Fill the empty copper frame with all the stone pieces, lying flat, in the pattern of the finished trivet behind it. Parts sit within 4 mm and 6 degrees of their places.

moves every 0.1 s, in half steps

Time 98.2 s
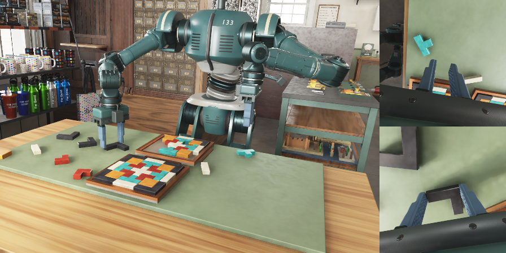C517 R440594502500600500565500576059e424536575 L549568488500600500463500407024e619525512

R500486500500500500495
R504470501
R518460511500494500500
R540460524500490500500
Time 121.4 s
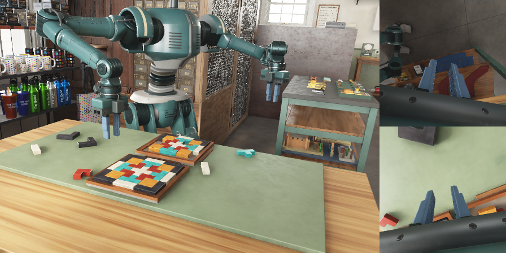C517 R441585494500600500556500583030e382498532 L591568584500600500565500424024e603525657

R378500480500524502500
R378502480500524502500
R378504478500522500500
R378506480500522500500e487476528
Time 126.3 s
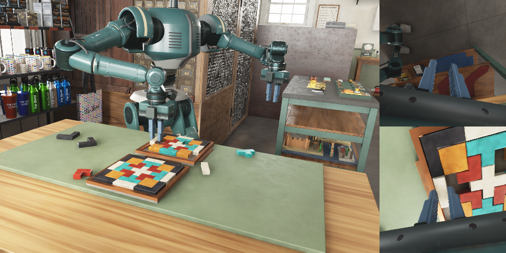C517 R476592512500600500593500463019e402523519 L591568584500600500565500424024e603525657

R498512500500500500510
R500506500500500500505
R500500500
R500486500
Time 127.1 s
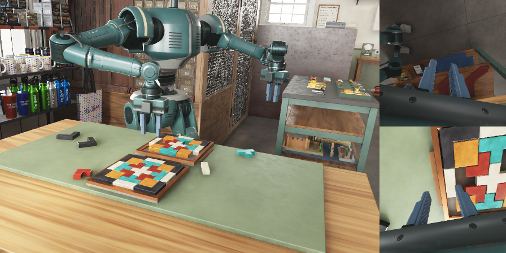C517 R469587512500600500598500478049e397518520 L591568584500600500565500424024e603525657

R409488506498436502500
R401492507498430502500
R399494508500428500500
R401496509500428500500
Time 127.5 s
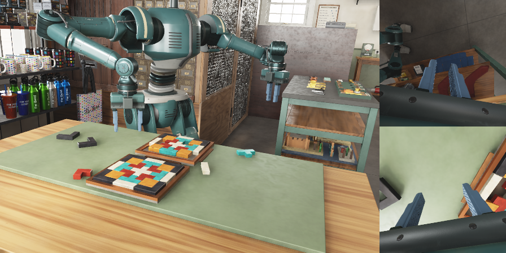C517 R448585514500600500596500529069e384500530 L591568584500600500565500424024e603525657

R401498510500428502500
R400498512498428502500
R400500512500428500500e482422556
R402504515500428500500
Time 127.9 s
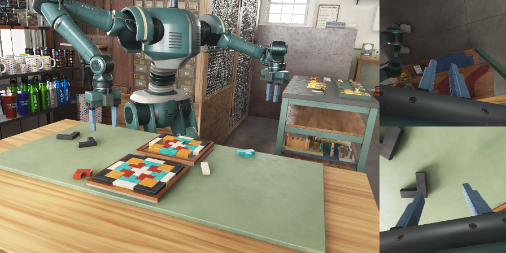C517 R427585517500600500568500573069e378482542 L591568584500600500565500424024e603525657

R400506514500428500500
R401508517498428502500
R405510517498430502500
R422518516500442502500
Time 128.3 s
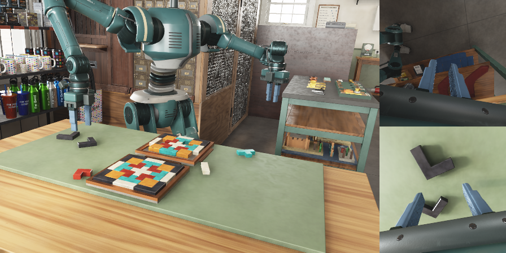C517 R406587521500600499524501597069e378469550 L591568584500600500565500424024e603525657

R445524512500458500500
R470518507500478500500
hold
hold
hold
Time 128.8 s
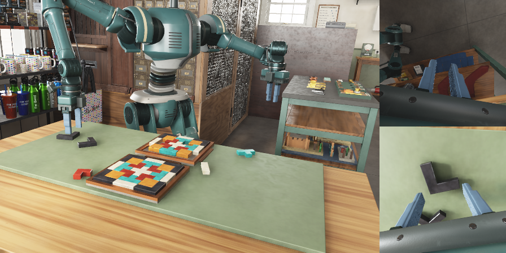C517 R401590522500600499511501599069e378469550 L591568584500600500565500424024e603525657

hold
R500518502500498500500
R499534504500498500487
R499528504
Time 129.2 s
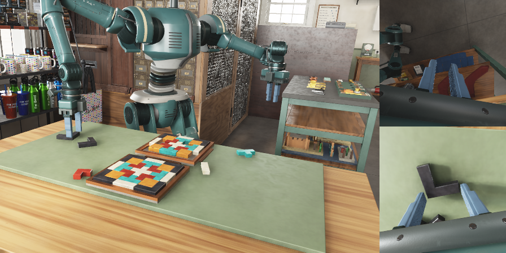C517 R401594523500600500510500600063e378471548 L591568584500600500565500424024e603525657

hold
R500502500500500500495
R500500500
R500486500
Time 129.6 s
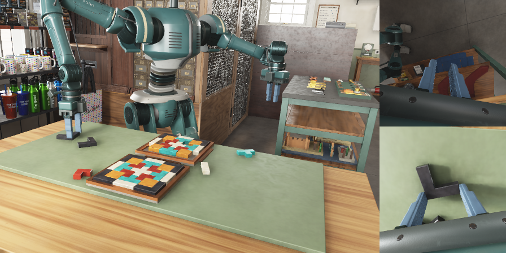C517 R401594523500600500510500600059e378472547 L591568584500600500565500424024e603525657

R502470498500502502500
R520462491500514500500
R542462483500530500500
R568464470502550500500e492512501
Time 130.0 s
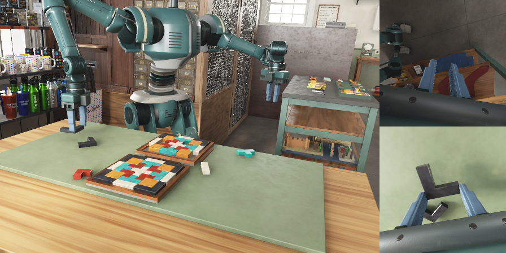C517 R407587520500600500525500597059e378468550 L591568584500600500565500424024e603525657

R586468463502564500500
R597478459500570498500
R597490461500570498500
R597496459500572498500
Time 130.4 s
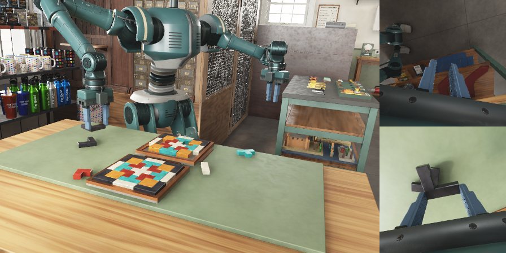C517 R424583512500600500564500577059e378478544 L591568584500600500565500424024e603525657

R595498456500572500500
R595498458500572500500
R595500458500572500500
R595504458500572500500
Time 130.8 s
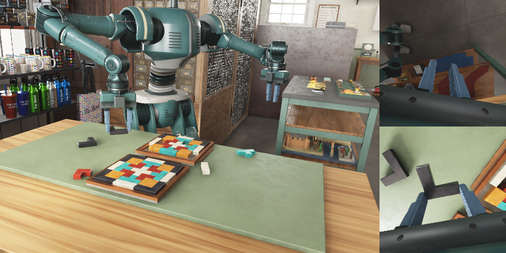C517 R447583502499600500596500527059e383497531 L591568584500600500565500424024e603525657

R595506458500572498500
R595508458500572498500
R593510460500570500500
R577520467500558500500e567562465
